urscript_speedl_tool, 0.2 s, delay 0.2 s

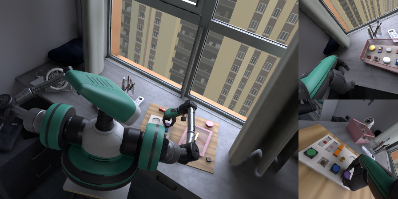R 274 1209 1114, 0 100 0, -96 0 29, 12, tips 15 27 124, 15 64 126, 7 44 66, -10 41 59, -22 40 53. L -285 1016 1146, 1 100 0, -1 0 -100, 23, tips 15 -21 124, 15 -73 126, 7 -44 74, -10 -40 66, -22 -39 60. Base. Camera 2046, 8 67 74, 99 -13 0

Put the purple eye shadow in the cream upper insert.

speedl(in_tool([0.000, 0.000, 0.000, 0.00, 0.00, 0.00]), a=5) # right
rq_move(226) # right
set_thumb([0.000, -0.034, 0.007]) # right
set_index([-0.003, 0.031, 0.008]) # right
set_middle([0.000, 0.000, 0.000]) # right
set_ring([0.000, 0.000, 0.000]) # right
set_little([0.000, 0.000, 0.000]) # right
speedl(in_tool([0.000, 0.000, 0.000, 0.00, 0.00, 0.00]), a=5) # left
rq_move(192) # left
set_thumb([0.000, 0.000, 0.000]) # left
set_index([0.000, 0.000, 0.000]) # left
set_middle([0.000, 0.000, 0.000]) # left
set_ring([0.000, 0.000, 0.000]) # left
set_little([0.000, 0.000, 0.000]) # left
set_base([0.000, 0.000, 0.00])
